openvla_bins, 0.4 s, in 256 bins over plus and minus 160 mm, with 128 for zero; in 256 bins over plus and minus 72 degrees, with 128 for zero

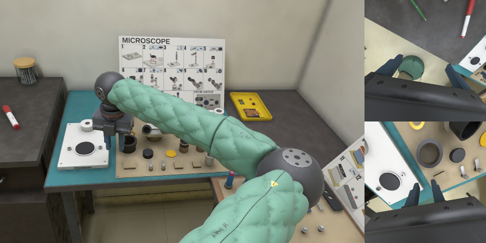R -208 76 913, -9 80 59, 99 13 -3, 30. L -618 -56 696, -9 80 59, 90 -19 40, 110. Camera 680, 10 -80 -59

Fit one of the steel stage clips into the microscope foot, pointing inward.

194 140 115 130 112 117 69 129 128 128 128 128 128 255
